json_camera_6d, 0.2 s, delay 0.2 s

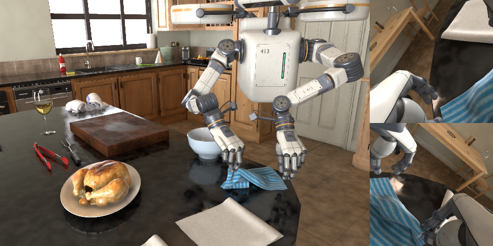R 153 141 947, 4 95 31, 59 23 -77, 0, tips 17 40 124, 25 50 126, 8 49 126, -10 43 56, -22 42 50. L 324 161 969, 2 94 33, -10 -32 94, 29, tips 15 -25 124, 23 -69 125, 7 -69 125, -10 -40 66, -21 -39 60. Camera 511, -2 -95 -31
{"right": {"position": [0.153, 0.141, 0.947], "rotation": [0.804, -0.215, 0.554, 0.593, 0.231, -0.771], "gripper": 0.000, "thumb": [0.017, 0.040, 0.124], "index": [0.025, 0.050, 0.126], "middle": [0.008, 0.049, 0.126], "ring": [-0.010, 0.043, 0.056], "little": [-0.022, 0.042, 0.050]}, "left": {"position": [0.324, 0.161, 0.969], "rotation": [-0.995, 0.053, -0.088, -0.100, -0.323, 0.941], "gripper": 0.029, "thumb": [0.015, -0.025, 0.124], "index": [0.023, -0.069, 0.125], "middle": [0.007, -0.069, 0.125], "ring": [-0.010, -0.040, 0.066], "little": [-0.021, -0.039, 0.060]}}

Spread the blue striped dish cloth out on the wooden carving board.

{"right": {"position": [0.153, 0.142, 0.947], "rotation": [0.805, -0.216, 0.553, 0.593, 0.231, -0.772], "gripper": 0.000, "thumb": [0.018, 0.062, 0.115], "index": [0.020, 0.037, 0.120], "middle": [0.005, 0.038, 0.119], "ring": [-0.011, 0.042, 0.056], "little": [-0.021, 0.042, 0.051]}, "left": {"position": [0.319, 0.202, 0.977], "rotation": [-0.995, 0.049, -0.083, -0.094, -0.319, 0.943], "gripper": 0.030, "thumb": [0.015, -0.024, 0.124], "index": [0.023, -0.069, 0.125], "middle": [0.007, -0.069, 0.125], "ring": [-0.010, -0.040, 0.066], "little": [-0.021, -0.039, 0.060]}}
